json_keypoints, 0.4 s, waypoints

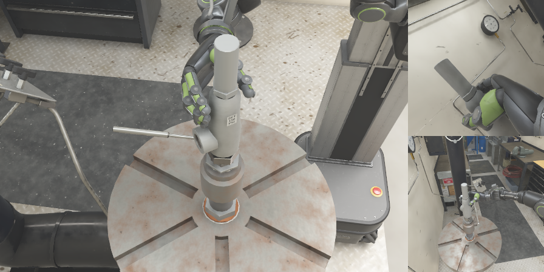R 518 -449 386, 77 63 -10, 63 -77 0, 61, tips 16 12 113, 25 88 112, 7 89 115, -11 89 111, -28 88 95. Camera 911 -417 868, -56 -9 -83, -14 99 -2
{"arm": {"points": [425.1, -524.7, 398.1, 492.0, -417.8, 386.1, 543.2, -480.6, 386.4], "thumb": [16.1, 11.6, 113.1], "index": [25.0, 88.5, 112.4], "middle": [6.7, 89.1, 114.7], "ring": [-11.3, 89.2, 111.3], "little": [-28.4, 88.2, 95.2]}}

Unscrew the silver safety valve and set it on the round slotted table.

{"arm": {"points": [399.4, -467.8, 396.7, 510.7, -408.5, 384.3, 523.6, -489.0, 383.9], "thumb": [16.1, 11.2, 113.7], "middle": [6.6, 88.6, 114.7], "ring": [-11.3, 89.5, 111.3], "little": [-28.7, 88.7, 95.5]}}
